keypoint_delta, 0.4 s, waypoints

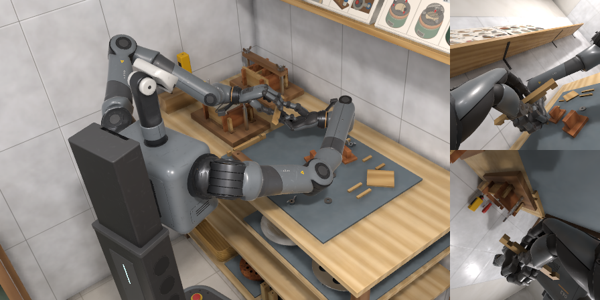R 86 973 1523, -75 -64 16, -63 77 13, 7, tips 17 35 123, 25 58 124, 6 58 124, -13 42 56. L 67 959 1487, 72 67 -16, -67 74 11, 12, tips 16 -32 124, 25 -62 125, 6 -59 125, -13 -40 67. Base. Camera 1163, -7 60 80, 99 12 0

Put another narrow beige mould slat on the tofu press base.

R500500500496505501504495499t502518493i499490496m500492496r500500500 L500500500508491499492509501t501497499i500506500m500503499r500500500 B500500500
